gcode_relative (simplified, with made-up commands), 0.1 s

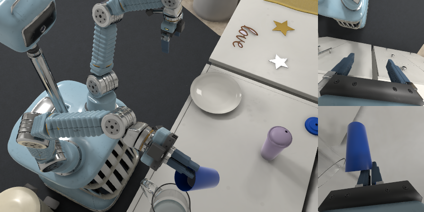R 638 -186 282, 99 -10 -13, 16 77 62, 10. L 334 353 92, 0 0 -100, 0 100 0, 94. Camera 689 -486 1032, -23 48 -84, 90 44 1

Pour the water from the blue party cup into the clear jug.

T1 G91 G1 X1.2 Y-5.7 Z1.3 A2.6 B-1.4 C-0.1 S8.4
